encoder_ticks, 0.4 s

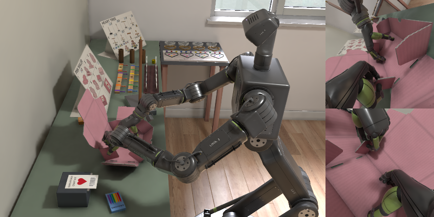R joints 45 18 -54 83 29 -64 27, 565 -45 796, 1 1 -100, 92 39 1, 87, tips 14 -4 125, 21 98 126, 4 97 125, -12 99 122, -28 99 105. L joints 52 28 -52 72 79 -50 -70, 613 99 834, 45 -6 -89, -9 99 -11, 0, tips 15 -39 105, 19 -52 108, 6 -45 63, -10 -42 56, -22 -42 51. Torso joints 408. Base. Camera 263 1307 1755, 9 -87 -49, -99 -12 4
2557,2258,1439,2994,2381,1314,2350,87,14,-4,125,21,98,126,4,97,125,-12,99,122,-28,99,105,2634,2366,1452,2865,2947,1478,1255,0,15,-39,105,19,-52,108,6,-45,63,-10,-42,56,-22,-42,51,408,0,0,2048

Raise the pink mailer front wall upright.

2548,2258,1435,2985,2379,1323,2350,70,15,3,126,21,95,127,4,97,126,-12,99,122,-28,99,105,2579,2389,1445,2923,2894,1551,1261,0,21,-60,91,24,-31,91,6,-44,63,-11,-42,57,-22,-42,51,408,0,0,2048
